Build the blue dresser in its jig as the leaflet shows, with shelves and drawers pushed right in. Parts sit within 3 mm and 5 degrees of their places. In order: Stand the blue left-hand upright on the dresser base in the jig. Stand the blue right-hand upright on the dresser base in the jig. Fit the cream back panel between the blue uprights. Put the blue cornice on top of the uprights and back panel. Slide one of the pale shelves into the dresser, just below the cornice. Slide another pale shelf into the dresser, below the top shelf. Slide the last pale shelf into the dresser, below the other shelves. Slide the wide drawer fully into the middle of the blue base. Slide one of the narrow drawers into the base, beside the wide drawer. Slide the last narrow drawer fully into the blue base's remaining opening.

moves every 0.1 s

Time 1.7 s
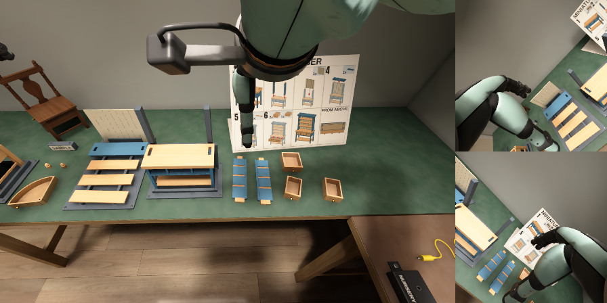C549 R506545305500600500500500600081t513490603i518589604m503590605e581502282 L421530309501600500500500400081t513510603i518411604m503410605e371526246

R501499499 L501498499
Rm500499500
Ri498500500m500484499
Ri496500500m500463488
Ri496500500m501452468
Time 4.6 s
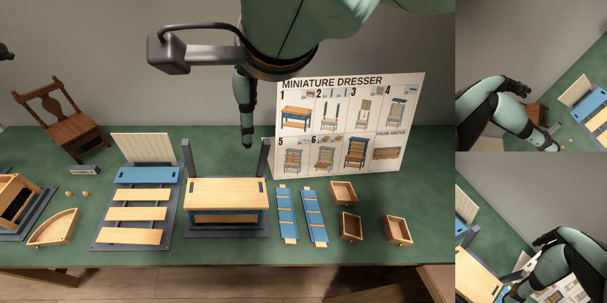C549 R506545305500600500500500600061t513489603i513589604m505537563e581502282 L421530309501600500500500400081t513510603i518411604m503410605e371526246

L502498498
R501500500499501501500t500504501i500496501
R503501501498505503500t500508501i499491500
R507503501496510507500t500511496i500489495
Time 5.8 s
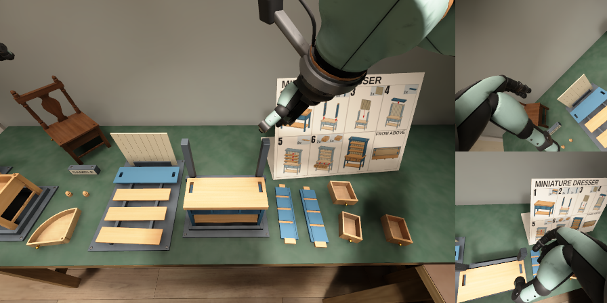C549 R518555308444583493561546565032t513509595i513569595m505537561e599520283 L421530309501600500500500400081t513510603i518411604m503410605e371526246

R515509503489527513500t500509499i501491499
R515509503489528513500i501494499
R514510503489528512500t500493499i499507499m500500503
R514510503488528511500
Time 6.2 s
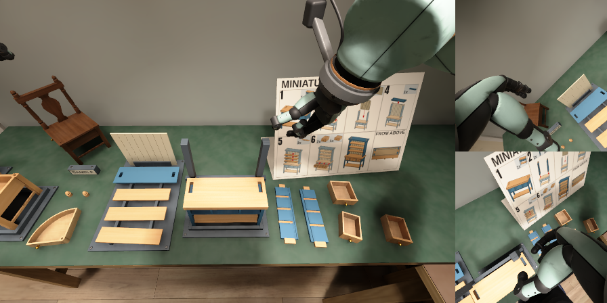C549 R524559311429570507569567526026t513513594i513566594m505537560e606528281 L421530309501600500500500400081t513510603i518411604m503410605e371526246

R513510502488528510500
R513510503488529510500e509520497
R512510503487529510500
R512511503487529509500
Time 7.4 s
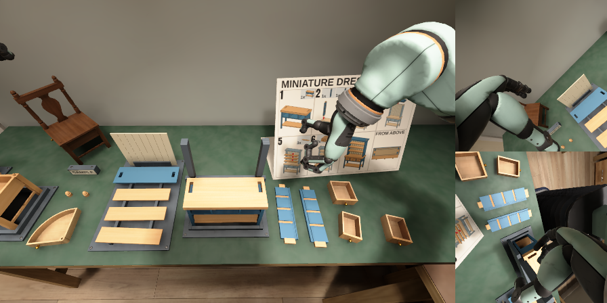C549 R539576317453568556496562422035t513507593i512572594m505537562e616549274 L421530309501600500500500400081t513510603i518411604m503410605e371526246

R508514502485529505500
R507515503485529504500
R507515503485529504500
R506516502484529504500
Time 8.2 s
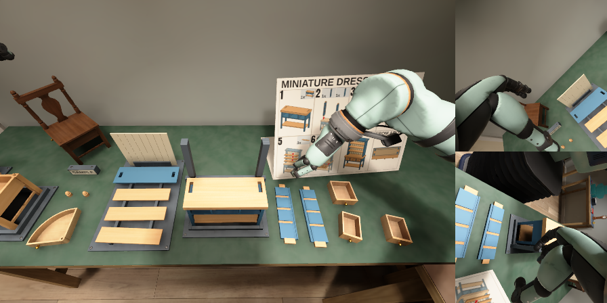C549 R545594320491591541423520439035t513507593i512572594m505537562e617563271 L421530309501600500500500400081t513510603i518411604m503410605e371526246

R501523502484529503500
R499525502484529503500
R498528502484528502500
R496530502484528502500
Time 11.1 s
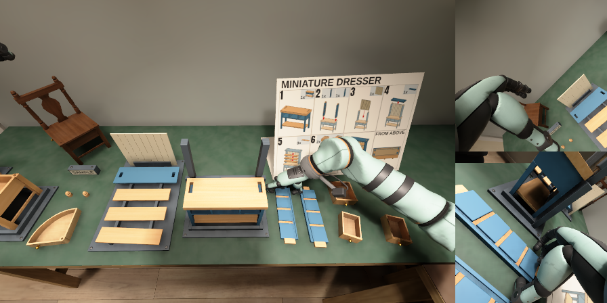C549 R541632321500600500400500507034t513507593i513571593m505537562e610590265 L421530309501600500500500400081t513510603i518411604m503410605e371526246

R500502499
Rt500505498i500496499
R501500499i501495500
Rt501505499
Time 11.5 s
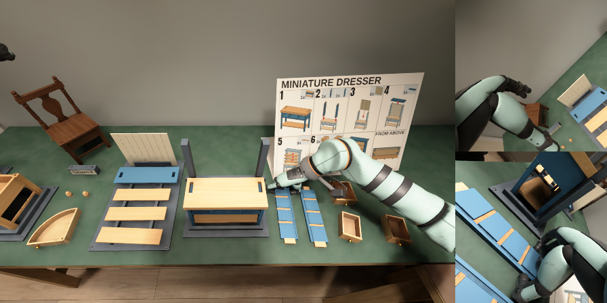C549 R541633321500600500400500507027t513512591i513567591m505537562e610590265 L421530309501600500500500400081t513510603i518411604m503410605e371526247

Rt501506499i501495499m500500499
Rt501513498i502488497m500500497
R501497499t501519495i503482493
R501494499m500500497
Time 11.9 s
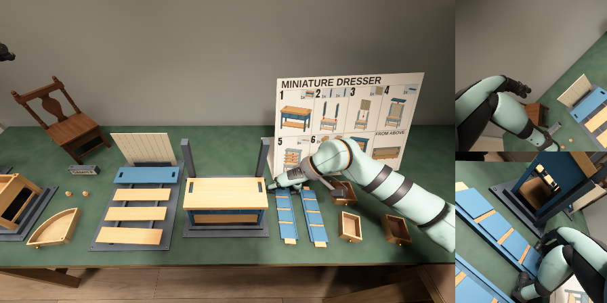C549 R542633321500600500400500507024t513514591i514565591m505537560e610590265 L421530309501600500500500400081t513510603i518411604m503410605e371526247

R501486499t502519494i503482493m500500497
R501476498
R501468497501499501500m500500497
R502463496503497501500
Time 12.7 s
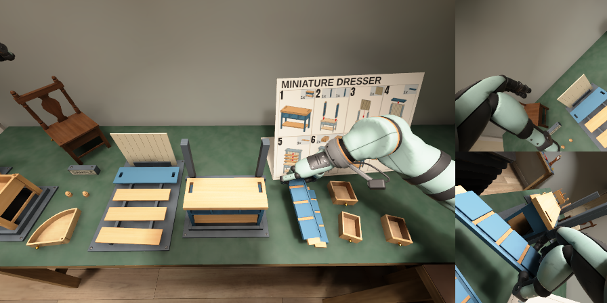C549 R544605314490597521401493485024t514515591i514566591m505537555e620579260 L421530309501600499500499400081t513510603i518411604m503410605e371526246

R495450473521476510500m500501498
R488450475521476510500
R480450477521475509500
R474450478520475509500
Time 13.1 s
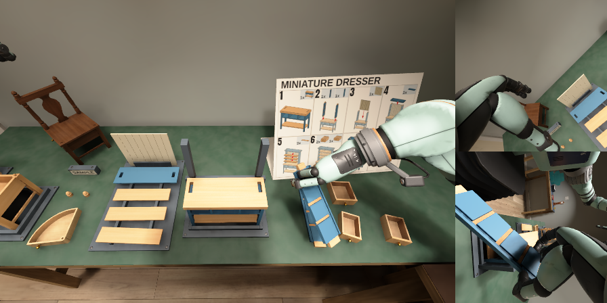C549 R538583304466583544415492448025t514515591i514566591m505538553e622575258 L420530309501600500500500400081t513510603i518411604m503410605e371526247

R468451481519474509500
R463454484518473510500
R459459487517473510500
R456463490516473510500
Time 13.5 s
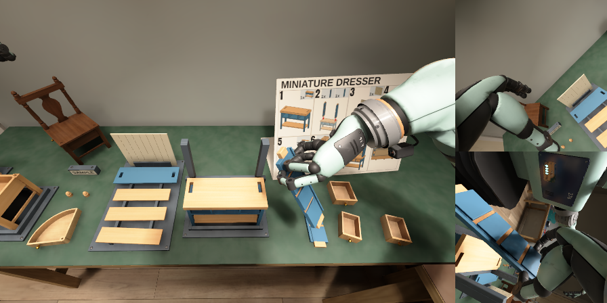C549 R521562297438564545443502418025t514515591i514566591m505538553e613573273 L421530309501600500500500400081t513510603i518411604m503410605e371526247

R453468494515472512500e454500543
R452474498513472514500
R451483503509473517500
R450492507505475519500
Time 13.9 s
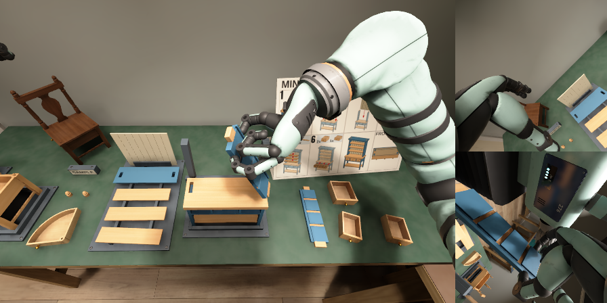C549 R499550296412541523480512403025t514515591i514566591m505538553e592573290 L421530309501600499500499400081t513510603i518411604m503410605e371526246

R454503511500481522500
R460514515495487525500
R471521516494493522500
R482523516494498517500
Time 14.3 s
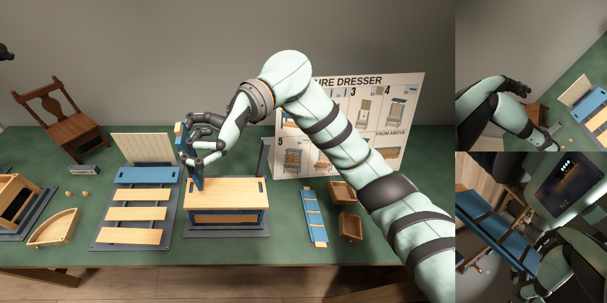C549 R480554302400510500500505400025t514515591i514566591m505538553e574585291 L421530309501600499500499400081t513510603i518411604m503410605e371526246

R492518512496501510500
R498511507498501504500
R501505502
R501501500500501500500
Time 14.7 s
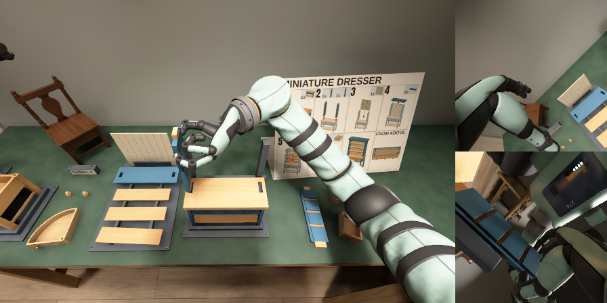C549 R478560306400500500500501400025t514515591i514566591m505538553e570590289 L421530309501600500500500400081t513510603i518411604m503410605e371526246

hold
hold
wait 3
R502499499
hold
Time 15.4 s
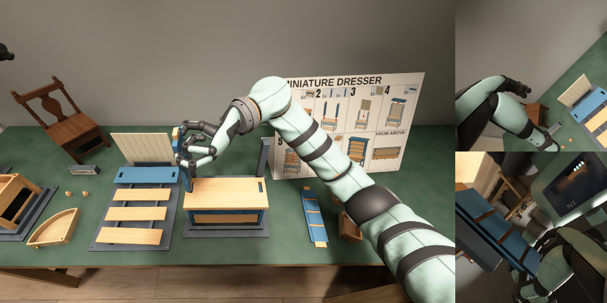C549 R478560306400500501499501400025t514515591i514566591m505538553e571590289 L421530309501600500500500400081t513510603i518411604m503410605e371526246

hold
R501500500
R501502501499501500500
R501503501
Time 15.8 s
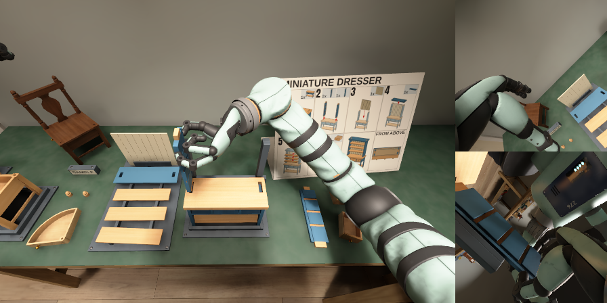C549 R478561307400500501499501400025t514515591i514566591m505538553e571591289 L421530309501600500500500400081t513510603i518411604m503410605e371526246

R501504501
R501505500
R501504499
R501502499
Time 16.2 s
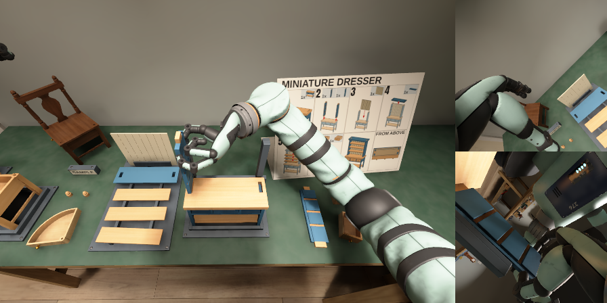C549 R478564307400500501499500400025t514515591i514566591m505538553e571592288 L421530309501600500500500400081t513510603i518411604m503410605e371526246

hold
hold
hold
R501500499
R501501499
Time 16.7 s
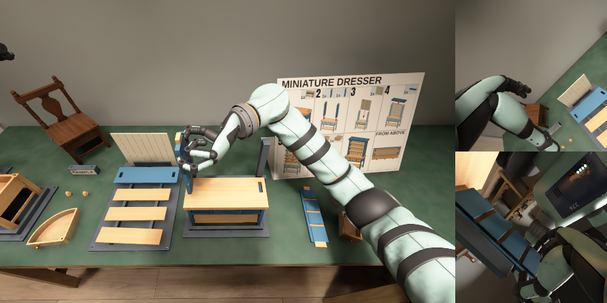C549 R478564307400500501499500400025t514515591i514566591m505538553e571592288 L421530309501600500500500400081t513510603i518411604m503410605e371526246

R501502499499500500500
R500502500t500514496i501486496
R500501500t500505499i500495499
R501500499t500499500i500501500
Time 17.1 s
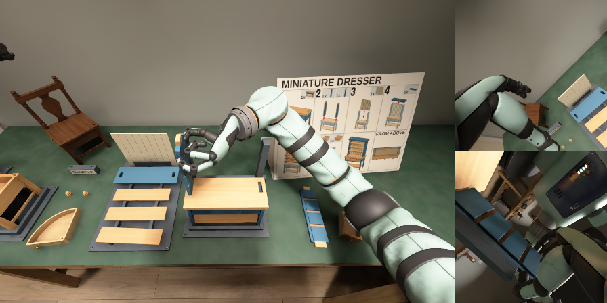C549 R478566308400500501499499400025t514515591i514566591m505538553e571592288 L421530309501600500500500400081t513510603i518411604m503410605e371526246

hold
Rt500498500i500502500
Rt499498500i500502500
Rt499494502i500505504m500500501
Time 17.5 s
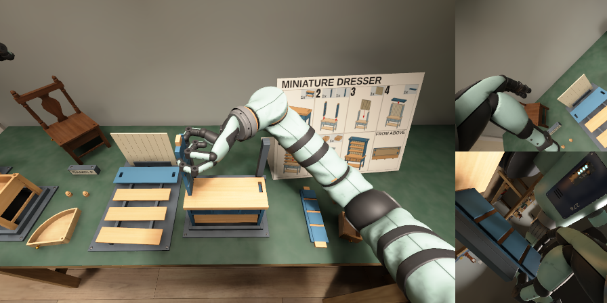C549 R478566308400500501499499400029t514512591i514569591m505538553e571592288 L421530309501600500500500400081t513510603i518411604m503410605e371526246

Rt499492504i499506505m500499505
Rt499494503i499504503
Rt500497502m500500505
R501494499m500500505
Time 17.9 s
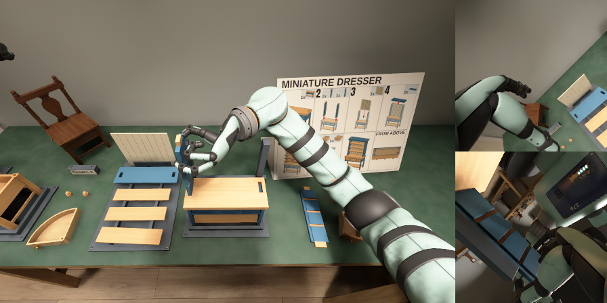C549 R478566308400500501499499400038t513505595i513573595m505537558e571592288 L421530309501600500500500400081t513510603i518411604m503410605e371526246

R501488499
R503478498500500499500m500499503e496492506
R506467496t500501499i500498499m500500502
R516461489502500496500t500502500i500497500m500500501
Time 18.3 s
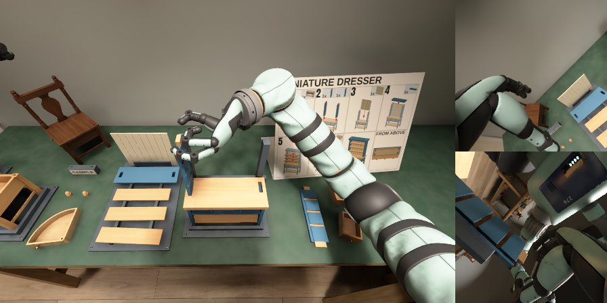C549 R480555307400502501499500400036t513506594i513573595m505537562e570589290 L421530309501600499500499400081t513510603i518411604m503410605e371526246

R529460481504499491500t500500499i500499499
R540463476505501487500t500502500i500498500
R546466473507504484500t500505500i501495499m500500498
R548480476506509481500t500500499i500501500m500500499
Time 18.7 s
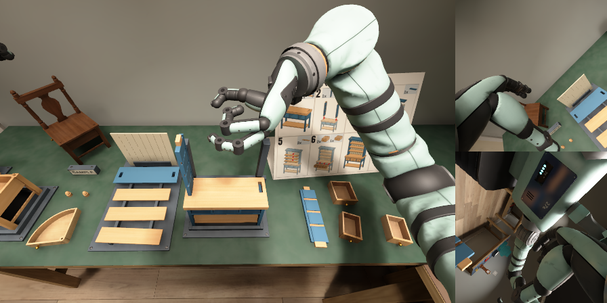C549 R497540296403524508494509401032t513509594i513569594m505537561e584575292 L421530309501600500500500400081t513510603i518411604m503410605e371526246

R547499484503515479500i500502499m500500501e546477486
R544520495498520480500e546492476
R540536505494523483500
R537545511490525486500
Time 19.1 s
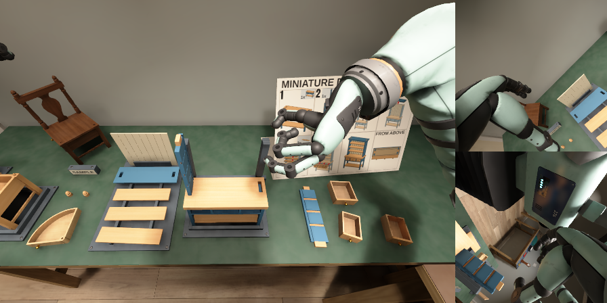C549 R516553297421550535465509407035t513507593i513572594m505537563e605571282 L421530309501600500500500400081t513510603i518411604m503410605e371526246

R534548513487526488500
R532548514485526489500
R531548514483527490500
R531547515482527490500e518507470
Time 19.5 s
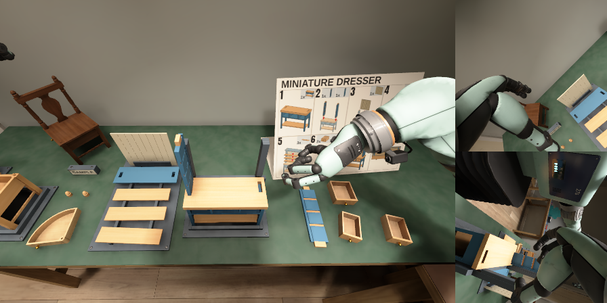C549 R531575304447571547431496428035t513507593i513572594m505537563e618575264 L421530309501600500500500400081t513510603i518411604m503410605e371526247

R530545515481526490500e512505477
R529543515479526490500
R528542516479525490500
R528542516479524490500
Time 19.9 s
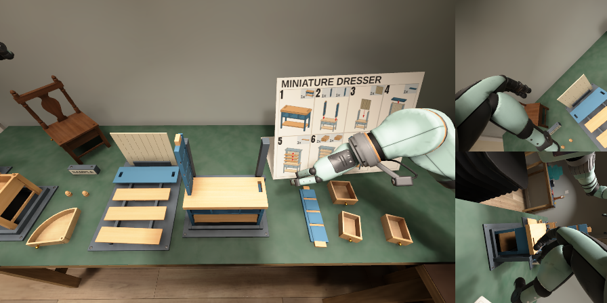C549 R545596311475590535408489462035t513507593i513572594m505537563e623577255 L421530309501600500500500400081t513510603i518411604m503410605e371526247

R528542516478524490500
R527540516478524490500
R526538515479522490500
R521530512484517492500
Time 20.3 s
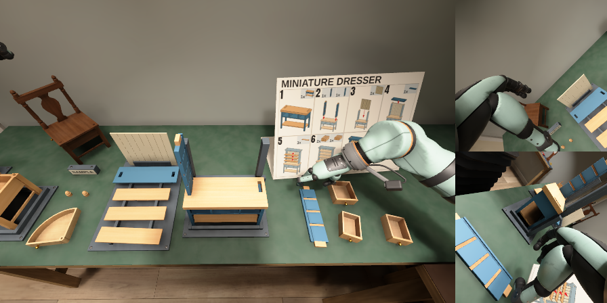C549 R558615317496600507400496499035t513507593i513572594m505537563e622577256 L421530309501600500500500400081t513510603i518411604m503410605e371526247

R514519508489511495500
R506509503495506497500
R502502500
hold
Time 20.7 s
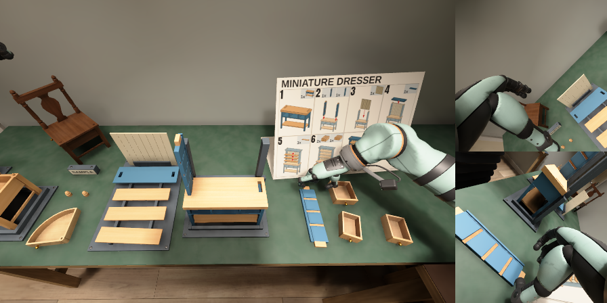C549 R561619318500600500400500507035t513507593i513572594m505537563e622578257 L421530309501600500500500400081t513510603i518411604m503410605e371526246

R499498499500500500500
hold
hold
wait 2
R499498499
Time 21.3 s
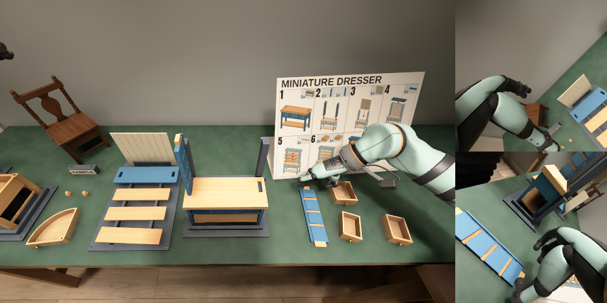C549 R560619318500600500400500507035t513507593i513572594m505537563e621578257 L421530309501600500500500400081t513510603i518411604m503410605e371526247

hold
hold
R500503499
R499508499
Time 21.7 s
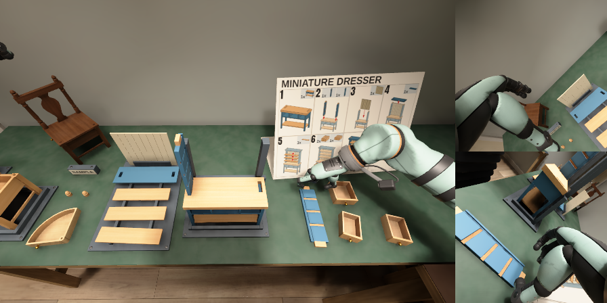C549 R560620318500600500400500507035t513507593i513572594m505537563e621578257 L421530309501600500500500400081t513510603i518411604m503410605e371526247

R499515500
R500521501
R500522500
R500519499
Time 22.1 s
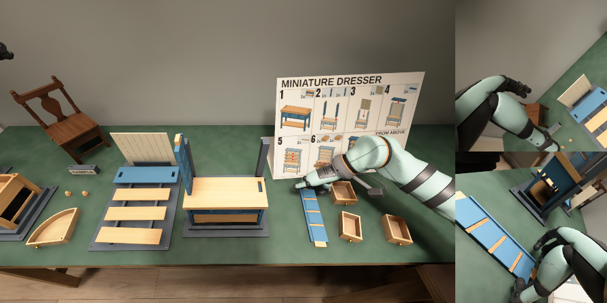C549 R560628319500600500400500507035t513507593i513572594m505537563e620582257 L421530309501600500500500400081t513510603i518411604m503410605e371526247

R500512499
R500506499t500502498i500497498
R500503499t500506498i500495498
R500503499t500506498i500495498
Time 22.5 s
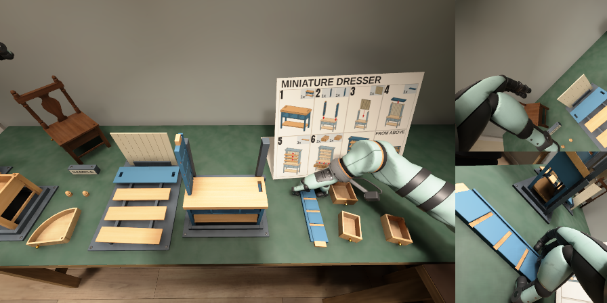C549 R560632319500600500400500507031t513509591i513569592m505537563e619584257 L421530309501600500500500400081t513510603i518411604m503410605e371526247

R500502500t500505499i500495499 L500499500
Ri500495500
Rt501506500i501495501
Rt500504500i500497500m500500499
Rt500512498i501491498m500500497 L501499500t500498501i500502501m500503500
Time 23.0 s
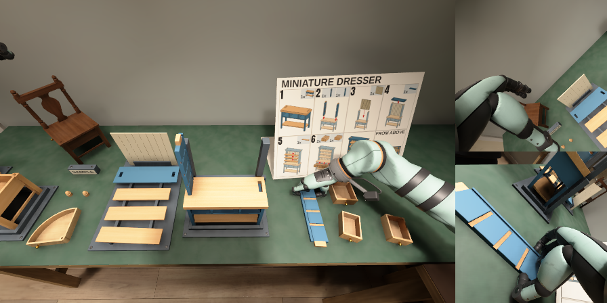C549 R560633319500600500400500507026t513513591i513565591m505537562e619584257 L420530309501600500500500400081t513510603i518411604m503411605e371526247

Rt501518495i502484494 L503504503500500499500t500492501i500508501m500508500
Rt502519495i503483494m500500497 L505512508500500498500t500489501i500511501m500512500
Rt502519495i503482494m500500497 L508524517501500495500t500488500i500512500m500512500
Ri503481493 L511535524501500493500t500488500i500511500m500512500
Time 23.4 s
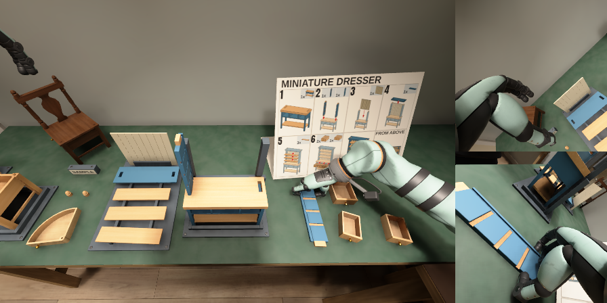C549 R560633319500600500400500507024t513514591i513565591m505537558e619584257 L423538315506600500500500400062t513498604i518424605m504423605e371528248

Rm500500497 L513542528501500493500t500488500i500511500m500512500
L514545531501501492500t500487500i500512500m500512500
L515546532501501491500t500487500i500511500m500512500
Ri503482493m500500498 L515546531501500492500t500489500i500511500m500511500
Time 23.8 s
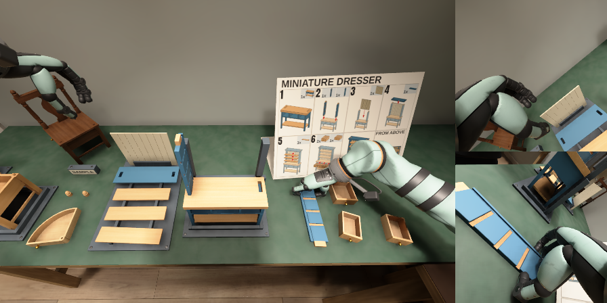C549 R560633319500600500400500507024t513514591i513565591m505537556e619584257 L430559329518598500499500400034t513484605i518437606m504437605e371539256

L515545531502500492500t500495500i500505500m500505500
L515545531502500491500t500497500i500505500m500504500e510542523
Rm500501498 L514544530501500492500t500501500i500502500m500501500
L513540527501500493500t500494499i500506499m500503499
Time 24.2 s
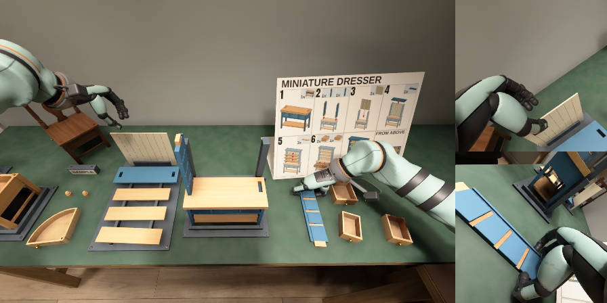C549 R560633319500600500400500507025t513514591i513565591m505537554e619584257 L437579343530595500499501400025t513480605i518443606m504442605e375556265

L510529520502500495500t500498500i500501500m500501500
L506518512501500497500t500495499i500503499m500502499
L503507505t500501500i500498500m500500501
Lt500501500
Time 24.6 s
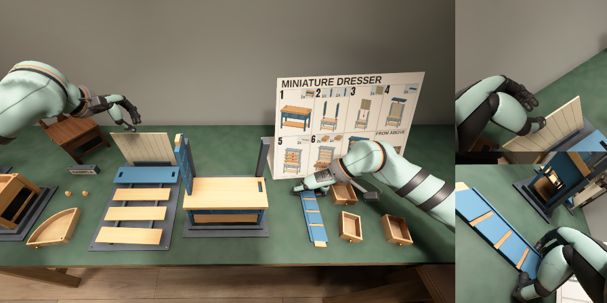C549 R560633319500600500400500507025t513514591i513565591m505538553e619584257 L439586347534594501499502400020t513477604i518445605m504444605e378564268

hold
hold
Lm500500499
hold
L501498499
L501497499
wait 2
